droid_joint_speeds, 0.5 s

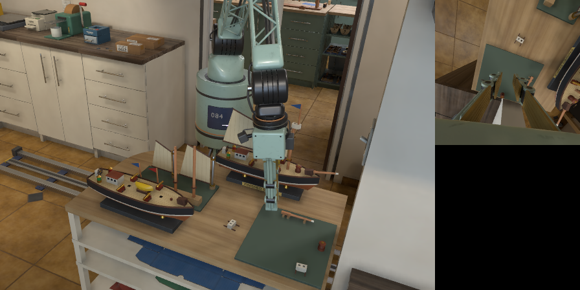R joints -14 48 85 10 46 100, 892 260 961, 0 13 -99, -100 6 1, 34. Torso joints 157. Base. Camera 1814 217 1635, -87 -12 -49, -16 99 4

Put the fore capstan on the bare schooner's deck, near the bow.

[-0.19, 0.17, -0.21, 0.11, 0.00, 0.04, 0.81, 0.000, 0.000, 0.000, 0.000]
